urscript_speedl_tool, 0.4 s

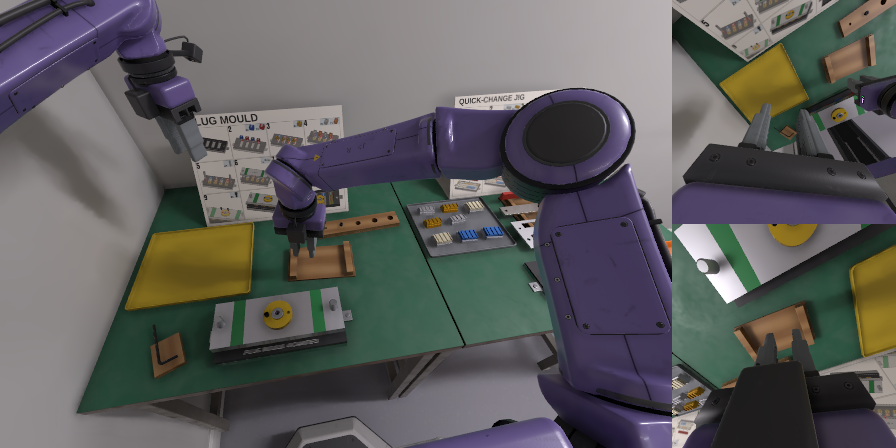R -70 482 357, 0 100 0, -99 0 10, 24. L -269 275 432, 0 100 1, 86 0 -51, 38. Base. Camera 597, 0 74 67, 100 0 0

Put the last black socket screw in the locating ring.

speedl(in_tool([-0.115, -0.067, 0.000, 0.01, 0.00, -1.38]), a=5) # right
rq_move(189) # right
speedl(in_tool([0.000, 0.000, 0.000, 0.00, 0.00, 0.00]), a=5) # left
rq_move(153) # left
set_base([0.000, 0.000, 0.000])
